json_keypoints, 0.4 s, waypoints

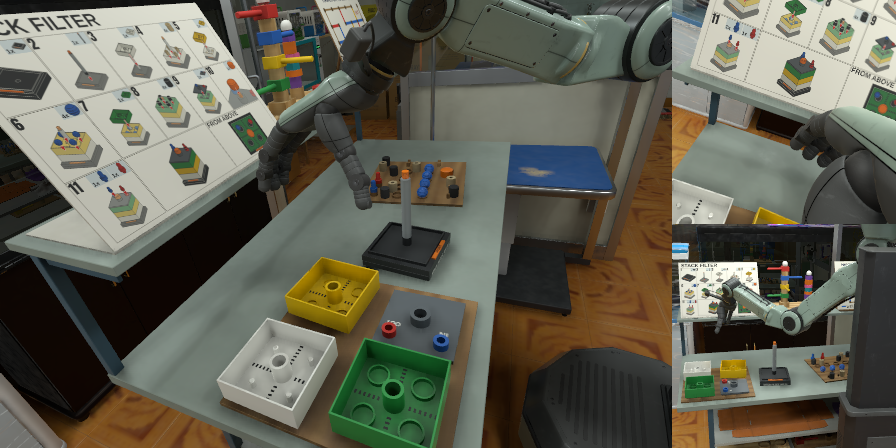R 609 554 277, 1 26 -97, 100 -4 0, 115, tips 19 -28 139, 27 137 141, 5 137 142, -16 138 139. Base. Camera 316 914 494, 50 -70 -50, -85 -52 -12
{"arm": {"points": [607.5, 523.1, 393.2, 541.4, 556.8, 277.2, 676.5, 551.6, 277.5], "thumb": [19.5, -28.3, 138.9], "index": [27.1, 136.7, 141.4], "middle": [5.5, 136.8, 142.2], "ring": [-16.0, 137.7, 138.5]}, "base": [0.0, 0.0, 0.000]}

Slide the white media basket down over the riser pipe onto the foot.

{"arm": {"points": [623.1, 596.5, 398.2, 552.2, 638.6, 287.9, 686.9, 649.9, 288.5], "thumb": [19.3, -26.9, 138.7], "index": [27.0, 136.1, 142.1], "middle": [4.5, 137.1, 143.2], "ring": [-16.1, 137.6, 138.6]}}
